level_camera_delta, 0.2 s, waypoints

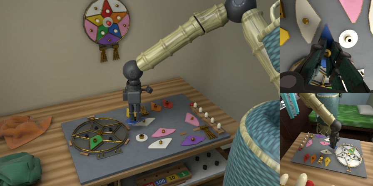R -43 751 1119, 0 100 -1, 2 -1 -100, 12. Camera 1626, -1 49 87, 100 3 0

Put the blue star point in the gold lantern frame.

R472501483500532500488
